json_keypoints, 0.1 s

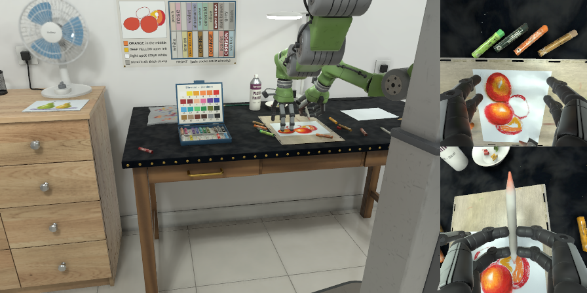R 648 -143 43, 49 5 -87, -20 -96 -17, 7, tips 18 -13 129, 18 11 129, -18 11 129, -18 -12 129. L 616 -7 31, -1 0 -100, 98 -20 -1, 112, tips 18 64 147, 18 -64 147, -18 -64 147, -18 64 147. Base. Camera -583 709 506, 86 -32 -39, -35 -94 0
{"right": {"points": [589.5, -149.3, 148.0, 650.8, -129.9, 45.7, 645.3, -156.2, 41.1], "thumb": [18.4, -12.7, 129.1], "index": [18.4, 10.6, 129.3], "middle": [-18.4, 11.1, 129.4], "ring": [-18.4, -11.9, 129.5]}, "left": {"points": [616.3, -7.0, 150.7, 680.2, -20.5, 30.4, 551.1, 6.3, 31.1], "thumb": [18.4, 63.9, 147.0], "index": [18.4, -63.8, 147.1], "middle": [-18.4, -64.2, 146.7], "ring": [-18.4, 64.0, 146.9]}, "base": [0.0, 0.0, 0.000]}

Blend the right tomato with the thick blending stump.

{"right": {"points": [589.8, -149.3, 147.9, 650.2, -133.4, 45.0, 646.2, -152.7, 41.6], "thumb": [18.4, -5.4, 124.8], "index": [18.4, -1.3, 123.0], "middle": [-18.4, -2.8, 120.7], "ring": [-18.4, 2.3, 121.8]}, "left": {"points": [616.0, -5.5, 140.7, 680.2, -19.1, 20.6, 551.4, 7.6, 20.8], "middle": [-18.4, -63.6, 146.7], "ring": [-18.4, 64.2, 146.8]}, "base": [-0.1, -0.1, 0.000]}
